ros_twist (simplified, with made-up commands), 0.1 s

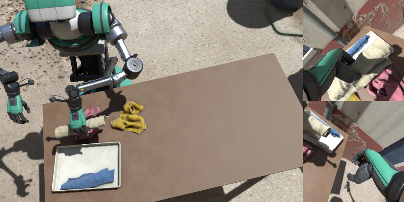R 503 -229 994, 14 0 -99, 99 1 14, 40, tips 15 19 124, 21 74 125, 4 74 125, -13 74 122, -28 77 109. L 585 55 974, 6 0 -100, -100 0 -6, 26, tips 19 -15 125, 20 -58 126, 3 -54 127, -12 -52 122, -28 -88 109. Base. Camera 1006 485 2154, -42 -4 -91, 5 100 -7

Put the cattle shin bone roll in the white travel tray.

right_twist: {linear: {x: 0.000, y: 0.000, z: 0.000}, angular: {x: 0.00, y: 0.00, z: 0.00}}
right_gripper: {position: 0.040}
right_thumb: {thumb_x: 0.000, thumb_y: 0.000, thumb_z: 0.000}
right_index: {index_x: 0.000, index_y: 0.000, index_z: 0.000}
right_middle: {middle_x: 0.000, middle_y: 0.000, middle_z: 0.000}
right_ring: {ring_x: 0.000, ring_y: 0.000, ring_z: 0.000}
right_little: {little_x: 0.000, little_y: 0.000, little_z: 0.000}
left_twist: {linear: {x: 0.000, y: 0.000, z: 0.000}, angular: {x: 0.00, y: 0.00, z: 0.00}}
left_gripper: {position: 0.011}
left_thumb: {thumb_x: 0.000, thumb_y: 0.000, thumb_z: 0.000}
left_index: {index_x: 0.000, index_y: 0.000, index_z: 0.000}
left_middle: {middle_x: 0.000, middle_y: 0.000, middle_z: 0.000}
left_ring: {ring_x: 0.000, ring_y: 0.000, ring_z: 0.000}
left_little: {little_x: 0.000, little_y: 0.000, little_z: 0.000}
cmd_vel: {linear: {x: 0.000, y: 0.000}, angular: {z: 0.00}}
